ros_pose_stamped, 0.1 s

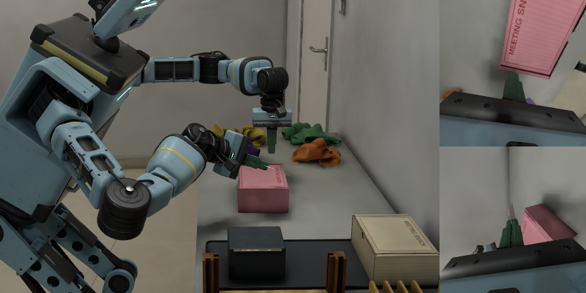R 551 -104 151, 81 42 -41, -32 -27 -91, 0. L 577 140 117, 0 0 -100, -100 -6 0, 0. Base. Camera 553 -1576 662, -7 95 -30, 100 7 0
right_pose: {position: {x: 0.5513, y: -0.1036, z: 0.1512}, orientation: {x: -0.737, y: 0.401, z: -0.303, w: 0.451}}
right_gripper: {position: 0.0001}
left_pose: {position: {x: 0.5766, y: 0.1395, z: 0.1171}, orientation: {x: -0.729, y: 0.684, z: -0.001, w: 0.002}}
left_gripper: {position: 0.0000}
base: {forward: 0.0000, left: 0.0000, turn_left: 0.000}

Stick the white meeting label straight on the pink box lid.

right_pose: {position: {x: 0.5417, y: -0.0576, z: 0.1416}, orientation: {x: -0.689, y: 0.455, z: -0.344, w: 0.448}}
right_gripper: {position: 0.0004}
left_pose: {position: {x: 0.5765, y: 0.1396, z: 0.1171}, orientation: {x: -0.729, y: 0.684, z: -0.001, w: 0.001}}
left_gripper: {position: 0.0003}
